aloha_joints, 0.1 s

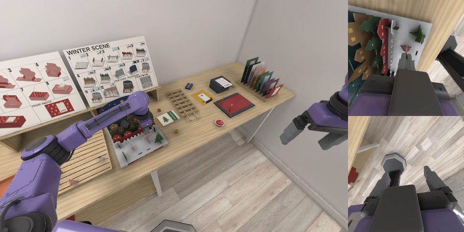R joints 170 65 29 118 -22 -114 75, 400 -320 360, 0 0 -100, 0 -100 0, 94. L joints 60 45 116 94 -71 -117 33, 531 224 112, 0 0 -100, -76 -65 0, 3. Torso joints 786. Base. Camera 128 12 701, 67 11 -74, 16 -99 0
[1.050, 0.789, 2.020, 1.646, -1.242, -2.040, 0.581, 0.03, 2.972, 1.126, 0.513, 2.051, -0.378, -1.994, 1.312, 1.00, 0.786, 0.000, 0.000, 0.000]

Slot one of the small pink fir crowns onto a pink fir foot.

[1.022, 0.783, 2.011, 1.631, -1.293, -1.990, 0.547, 0.00, 2.972, 1.127, 0.513, 2.051, -0.378, -1.995, 1.312, 1.00, 0.787, 0.000, 0.000, 0.000]
